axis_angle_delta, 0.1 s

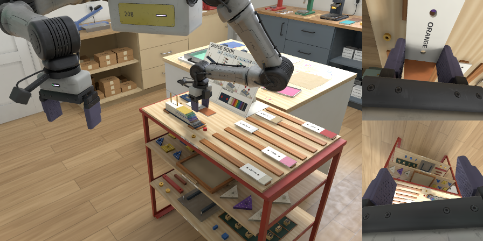R 594 57 438, 0 0 -100, 0 -100 0, 94. L -112 135 120, 0 0 -100, -85 53 -1, 49. Base. Camera 1046 479 757, -81 -31 -51, -34 94 -3

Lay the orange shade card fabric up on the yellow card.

right position: 0.0 0.0 0.0
left position: -2.6 -4.4 1.2; gripper: 4.0
base: 0.0 0.0 0.0
